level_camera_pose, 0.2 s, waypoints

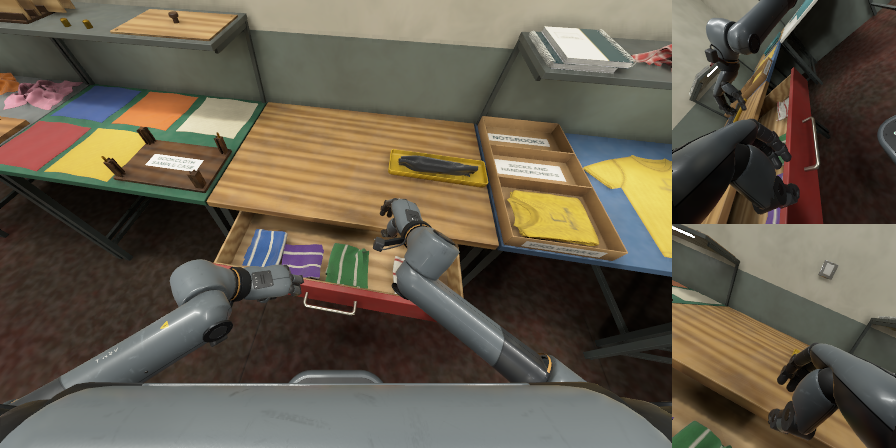R 130 546 388, -23 91 34, 16 -31 94, 34, tips 16 21 123, 26 72 124, 6 72 124, -13 40 66. L -128 600 218, 1 98 21, -95 7 -29, 31, tips 16 -23 124, 26 -70 125, 6 -70 125, -13 -41 67. Base. Head 0 55. Camera 1406, 0 82 57, 100 0 0
R533636347477591534516469594034t500500500i500500500m500500500r500500500 L468650305501598521405507471031t500500500i500500500m500500500r500500500 B500500500 E500500

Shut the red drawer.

R533636347477591534516469594035 L470652303507597523408515464030t500499500r500500501
